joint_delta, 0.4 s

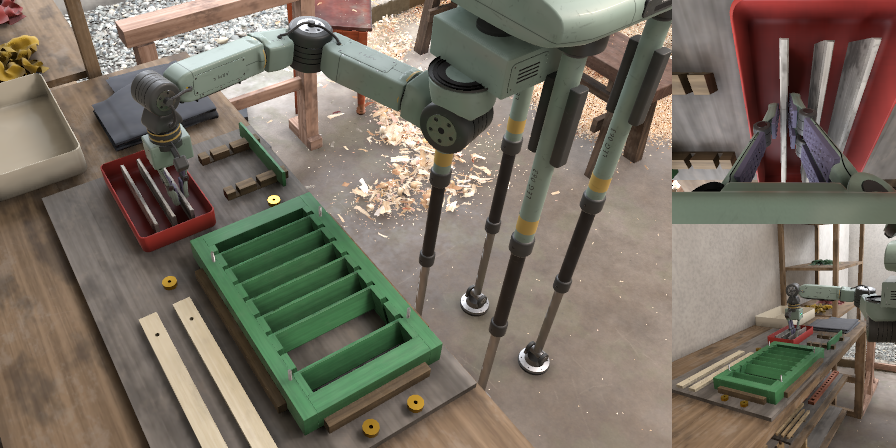R joints 74 97 -86 85 -83 94 -76, 719 -296 57, 0 0 -100, 100 -4 0, 12. Torso joints 587. Base. Camera 1007 747 981, -39 -59 -71, -83 56 0

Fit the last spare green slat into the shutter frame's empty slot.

R500500500500500500500510 B500500500
